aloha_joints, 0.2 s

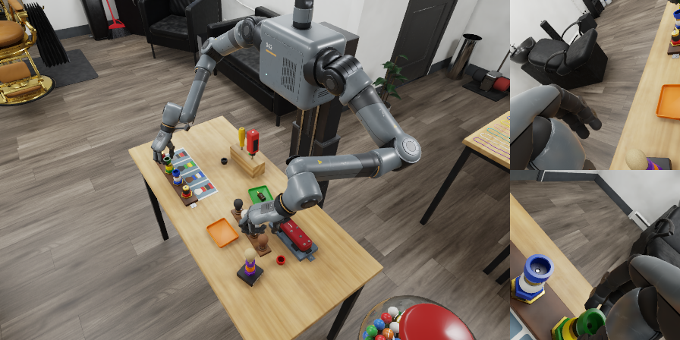R joints 14 61 -53 98 30 -33 40, 513 -295 92, -8 -1 -100, 96 26 -8, 25, tips 17 24 123, 25 66 124, 6 66 124, -14 43 56. L joints -13 60 8 119 77 -65 -24, 469 370 288, 0 0 -100, -76 65 0, 58, tips 17 -10 124, 27 -84 125, 6 -85 125, -13 -40 66. Torso joints 835. Base. Camera 813 811 1064, -42 -59 -69, -82 57 1
[-0.219, 1.055, 0.133, 2.085, 1.338, -1.126, -0.418, 0.61, 0.017, -0.010, 0.124, 0.027, -0.084, 0.125, 0.006, -0.085, 0.125, -0.013, -0.040, 0.066, 0.237, 1.072, -0.917, 1.719, 0.531, -0.582, 0.691, 0.26, 0.017, 0.024, 0.123, 0.025, 0.066, 0.124, 0.006, 0.066, 0.124, -0.014, 0.043, 0.056, 0.835, 0.000, 0.000, 0.000]

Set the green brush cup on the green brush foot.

[-0.219, 1.055, 0.133, 2.085, 1.338, -1.126, -0.418, 0.61, 0.017, -0.010, 0.124, 0.027, -0.084, 0.125, 0.006, -0.085, 0.125, -0.013, -0.040, 0.066, 0.236, 1.062, -0.920, 1.704, 0.526, -0.576, 0.688, 0.11, 0.018, 0.039, 0.120, 0.025, 0.060, 0.123, 0.006, 0.059, 0.122, -0.013, 0.042, 0.057, 0.835, 0.000, 0.000, 0.000]
